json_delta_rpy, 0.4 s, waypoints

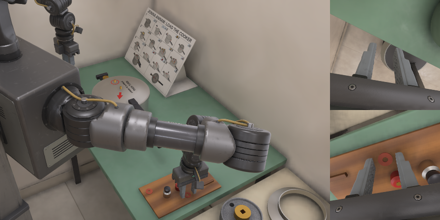R 342 -401 27, 0 0 -100, -91 42 0, 34. L 439 300 196, 0 0 -100, -7 -100 0, 28. Base. Camera -327 -790 988, 63 47 -62, 62 -78 3

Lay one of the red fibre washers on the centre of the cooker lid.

{"right": {"position": {"x": 0.0, "y": -0.1, "z": -6.2}, "rotation": {"roll": 0.1, "pitch": -0.4, "yaw": 0.0}}, "left": {"position": {"x": 0.0, "y": 0.0, "z": 1.3}}}
